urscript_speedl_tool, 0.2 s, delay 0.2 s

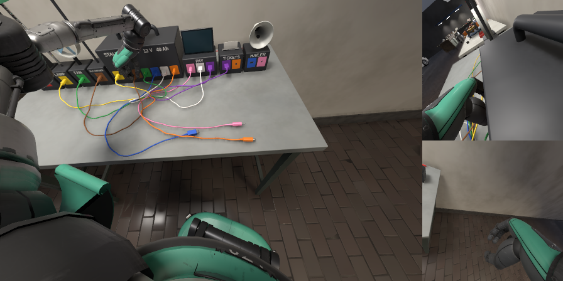R 470 27 69, -1 100 1, 59 0 81, 24, tips 15 27 124, 24 66 125, 6 66 125, -10 40 66, -21 39 59. L -359 333 567, -7 99 11, 99 5 14, 7, tips 14 -35 124, 23 -58 125, 6 -56 125, -10 -43 56, -22 -42 50. Base. Head 21 46. Camera 386, -6 84 54, 100 8 0

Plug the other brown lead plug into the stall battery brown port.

speedl(in_tool([0.000, 0.000, 0.000, 0.00, 0.00, 0.00]), a=5) # right
rq_move(192) # right
set_thumb([0.000, 0.000, 0.000]) # right
set_index([0.000, 0.000, 0.000]) # right
set_middle([0.000, 0.000, 0.000]) # right
set_ring([0.000, 0.000, 0.000]) # right
set_little([0.000, 0.000, 0.000]) # right
speedl(in_tool([0.020, 0.007, 0.005, 0.00, 0.00, 0.00]), a=5) # left
rq_move(255) # left
set_thumb([0.000, 0.000, 0.000]) # left
set_index([0.000, 0.005, 0.000]) # left
set_middle([0.000, 0.000, 0.000]) # left
set_ring([0.000, 0.000, 0.000]) # left
set_little([0.000, 0.000, 0.000]) # left
set_base([0.000, 0.000, 0.00])
set_head([0.00, 0.00])
